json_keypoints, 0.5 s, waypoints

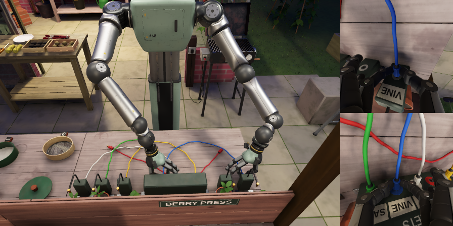R 631 -23 54, 30 29 -91, -13 96 26, 9, tips 0 -13 144, 23 78 146, 0 13 146, -23 77 145. L 632 378 54, 30 -28 -91, 11 96 -26, 9, tips 0 15 144, 23 -78 145, 0 -12 146, -23 -78 145. Base. Camera 1211 0 1037, -73 2 -69, 3 100 -1
{"right": {"points": [595.0, -57.6, 162.8, 632.5, -36.8, 49.8, 628.7, -9.1, 57.4], "thumb": [0.0, -13.4, 144.3], "index": [23.0, 77.5, 145.5], "middle": [0.0, 13.2, 146.1], "ring": [-23.0, 77.4, 145.4]}, "left": {"points": [596.2, 411.6, 163.3, 633.6, 391.9, 50.1, 630.5, 364.1, 57.6], "thumb": [0.0, 14.7, 144.0], "index": [23.0, -77.5, 145.0], "middle": [0.0, -11.9, 146.1], "ring": [-23.0, -77.8, 145.0]}, "base": [0.0, 0.0, 0.000]}

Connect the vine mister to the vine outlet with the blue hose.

{"right": {"points": [612.8, -57.7, 162.9, 651.9, -32.9, 51.8, 649.4, -13.8, 57.0], "thumb": [0.0, 9.6, 132.5], "index": [23.0, 77.7, 145.3], "middle": [0.0, -22.0, 125.2], "ring": [-23.0, 77.3, 145.5]}, "left": {"points": [609.9, 408.7, 163.8, 648.5, 384.6, 52.3, 646.4, 365.2, 57.6], "thumb": [0.0, -8.2, 132.5], "index": [23.0, -77.1, 145.2], "middle": [0.0, 22.3, 125.2], "ring": [-23.0, -76.8, 144.8]}, "base": [0.1, 0.0, -0.001]}
